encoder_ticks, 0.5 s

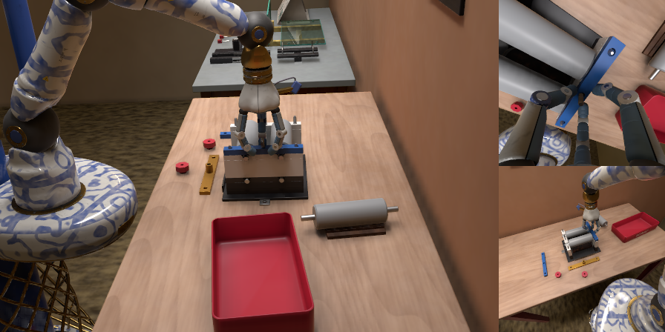R joints -7 27 25 93 -13 63 106, 492 211 123, 1 0 -100, 34 -94 0, 28, tips 0 -16 147, 20 14 147, -20 14 147. Torso joints 467. Base. Camera 934 -811 627, -38 81 -44, 92 39 -6
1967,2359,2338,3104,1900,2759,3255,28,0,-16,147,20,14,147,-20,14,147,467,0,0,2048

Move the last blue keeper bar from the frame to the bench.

1967,2360,2337,3103,1899,2759,3255,11,0,3,140,11,-4,141,-10,-4,141,467,0,0,2048
